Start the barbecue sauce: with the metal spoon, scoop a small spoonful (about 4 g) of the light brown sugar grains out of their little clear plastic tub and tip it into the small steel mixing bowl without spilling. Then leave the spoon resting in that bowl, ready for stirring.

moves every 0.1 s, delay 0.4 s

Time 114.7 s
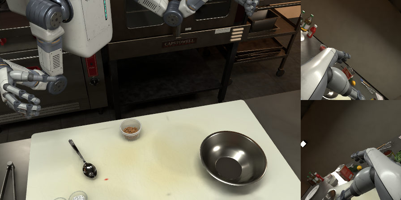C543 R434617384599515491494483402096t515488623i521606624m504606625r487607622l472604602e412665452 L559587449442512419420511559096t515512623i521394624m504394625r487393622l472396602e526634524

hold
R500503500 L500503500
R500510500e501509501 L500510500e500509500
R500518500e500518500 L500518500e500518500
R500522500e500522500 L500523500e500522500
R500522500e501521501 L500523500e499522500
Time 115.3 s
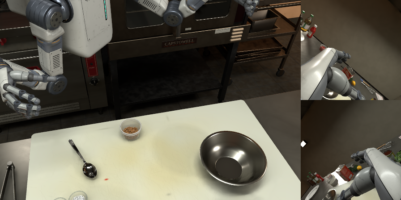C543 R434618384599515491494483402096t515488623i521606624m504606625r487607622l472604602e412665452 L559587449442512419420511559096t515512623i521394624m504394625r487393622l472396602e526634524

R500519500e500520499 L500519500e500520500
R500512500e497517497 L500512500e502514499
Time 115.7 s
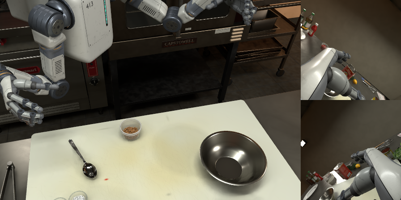C543 R434626384599515491494483402096t515488623i521606624m504606625r487607622l472604602e413671453 L558595449442513419420511559096t515512623i521394624m504394625r487393622l472396602e525640525

hold
hold
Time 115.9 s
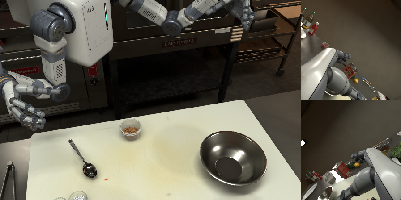C543 R434629384599514491494483402096t515488623i521606624m504606625r487607622l472604602e413675453 L558599449442512419420511559096t515512623i521394624m504394625r487393622l472396602e525645525

hold
hold
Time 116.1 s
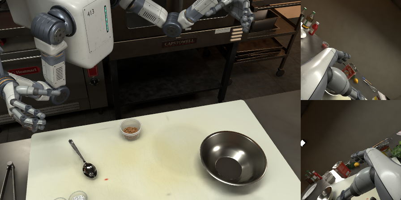C543 R434630384599514491494483402096t515488623i521606624m504606625r487607622l472604602e412678452 L558599449442512419420511559096t515512623i521394624m504394625r487393622l472396602e526647524

Ri501500500r500494501l500499500
Ri502500500m501500500r500467498l502482507
Rm502500500r502438474l505451500
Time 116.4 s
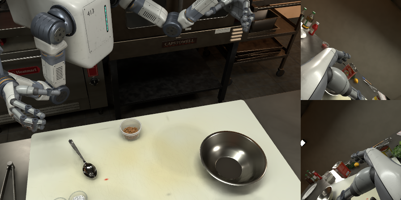C543 R434630384599515491494483402096t515488623i521606624m504606625r487607622l472604602e412677452 L558599449442512419420511559096t515512623i521394624m504394625r487393622l472396602e526646524

Rm502500500r502445453l507438474
Ri501500500r503470452l505457455
Rl503484459
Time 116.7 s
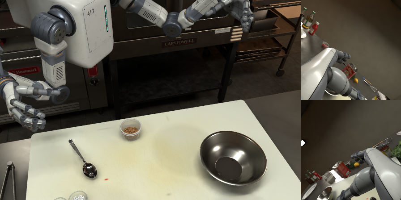C543 R434630384599515491494483402096t515488623i522605624m504606625r487603622l472603603e412677452 L558599449442512419420511559096t515512623i521394624m504394625r487393622l472396602e526646524

Rl500499480
hold
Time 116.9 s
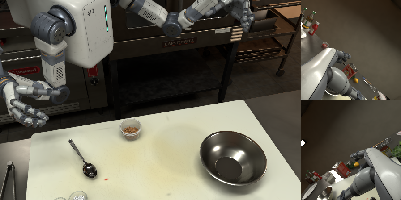C543 R434630384599515491494483402096t515488623i523605624m505606625r487555609l474568608e412677452 L558599449442512419420511559096t515512623i521394624m504394625r487393622l472396602e526646524

R501501499501499500500t500510501i500486501m500489500r500501496l500501498
R503501498503498501500t500512501i500485501m500488500
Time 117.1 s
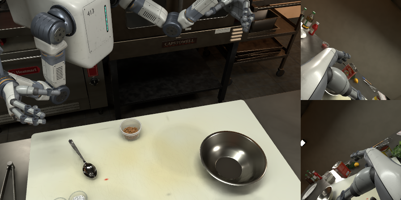C543 R434630384599515491494483402096t515488623i523605624m506606625r490540574l478538572e412677452 L558599449442512419420511559096t515512623i521394624m504394625r487393622l472396602e526646524

R506501497506497501500t500513501i500487500m500488500
R509502497508496502500t500512500i500489500m500488500
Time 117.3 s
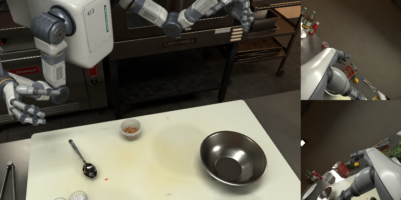C543 R434630384599515491494483402096t515488623i524605624m506606625r490539570l478538561e412677452 L558599449442512419420511559096t515512623i521394624m504394625r487393622l472396602e526646524

R512504496511495503500t500513500i500488500m500488500
R514505495514494504500t500512500i500488500m500488500l501500500
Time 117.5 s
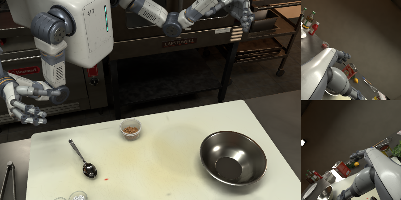C543 R434630384599515493495484401090t515493624i524597626m506600625r490540568l478539560e412677452 L558599449442512419420511559096t515512623i521394624m504394625r487393622l472396602e526646524

R516507494516494506500t500511500i500488500m500488500
R517509494517494507500t500510500i500488500m500488500
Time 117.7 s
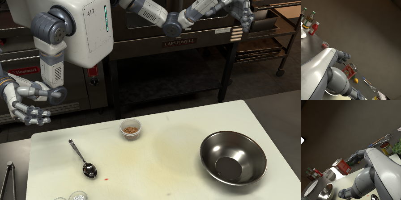C543 R436630384599516496498489401075t515501624i524589625m506593625r490541566l478539560e410677451 L558599449442512419420511559096t515512623i521394624m504394625r487393622l472396602e526646524

R517512495518495508500t500510500i500488500m500488500
R516515497518497510500t500509500i500494500m500488500
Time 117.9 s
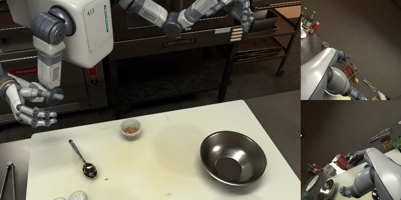C543 R438631383598519502502498400059t515509624i524581626m506585625r490541566l478539560e407676448 L559599449442512419420511559096t515512623i521394624m504394625r487393622l472396602e526646524

R515516498518499511500t500510500i500494500m500493500
R515518498518500512500t500509500i500496500m500494500
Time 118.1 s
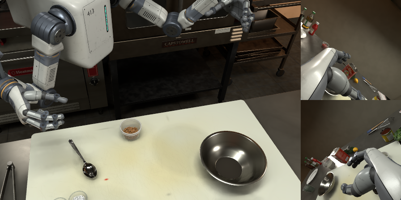C543 R442633382597523509507511401045t515516624i524574626m506577625r490541566l479539560e402675444 L558599449442512419420511559096t515512623i521394624m504394625r487393622l472396602e526646524

R513521499518501513500t500504500
R511523500517502514500m500498499e482484482
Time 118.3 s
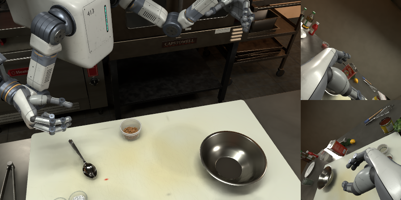C543 R446636381595527516509525404032t515522625i524566626m506570626r490541566l479539560e397673440 L558599449442512419420511559096t515512623i521394624m504394625r487393622l472396602e526646524

R508525501516504515500t501508498i499495499m500495498r500500498l500500498e478481484
R506526502515505516500t500503499i500498499m500498499r500500499l500500499e481480484
